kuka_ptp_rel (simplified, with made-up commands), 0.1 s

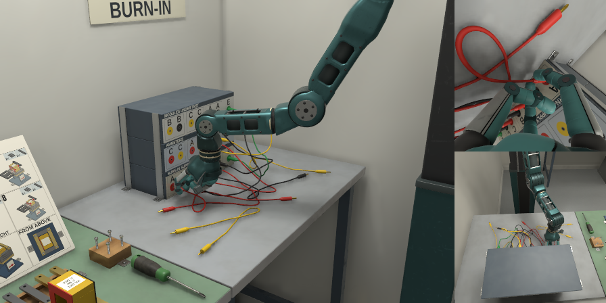R joints -21 21 64 0 -84 21, 558 150 881, 64 1 -77, 77 1 64, 23, tips 0 30 106, 13 8 152, -13 7 152. Torso joints 836. Base. Camera -256 1079 1441, 55 -77 -34, -82 -58 -1

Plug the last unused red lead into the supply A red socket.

GRIP(14.5)
SET_index({index_x -3.6, index_y -2.1, index_z -2.6})
SET_middle({middle_x 3.3, middle_y -1.7, middle_z -2.2})
